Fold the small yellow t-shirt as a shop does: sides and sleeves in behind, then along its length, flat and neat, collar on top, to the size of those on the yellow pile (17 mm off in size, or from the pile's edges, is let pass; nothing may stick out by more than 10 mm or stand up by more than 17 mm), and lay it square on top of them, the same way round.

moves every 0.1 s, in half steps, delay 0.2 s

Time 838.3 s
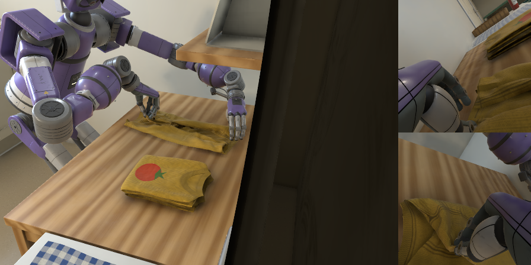C530 R458637520500600500584500554000t516541625i522549625m508549625r487547622e410604438 L536645496501591459499541591024t515473625i521434625m504434625r487433621e486602589

hold
hold
hold
Lt500501501
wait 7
Lt500502500
hold
hold
hold
hold
hold
hold
R500502500
R499506498501502497500
R499508498
R499508498503502497500
R500510500503504495500
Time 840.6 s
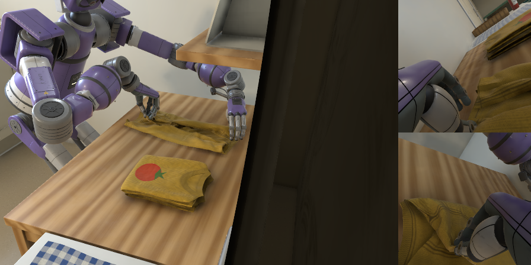C530 R458638520501600501584499554000t516541625i522549625m508549625r487547622e409605437 L536645496501591459499541591024t515473624i521434625m504434625r487433621e486602589

R499512498503504495500
R499512498503504495500
R499512498503504495500
R499512498503504495500
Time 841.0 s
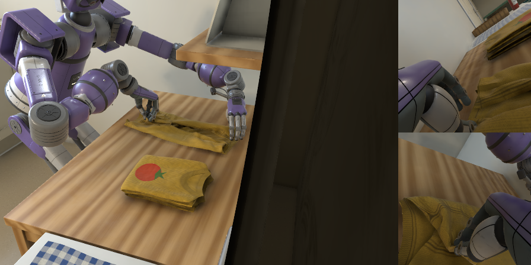C530 R458640519504600502586495552000t516541625i522549625m508549625r487547622e406607437 L536645496501591459499541591024t515473624i521434625m504434625r487433621e486602589

R499512498503504495500
R499512498503504495500
R500510500503504497500
R500508500503502497500 Lt500501499
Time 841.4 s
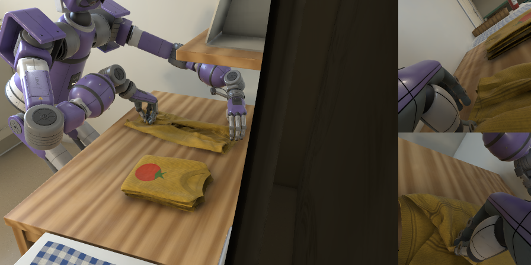C530 R458642519508600504587491549000t516541625i522549625m508549625r487547622e402609437 L536645496501591459499541591024t515473624i521434625m504434625r487433621e486602589

R499506498501502497500
hold
R500502500 Lt500501500
Lt500501501
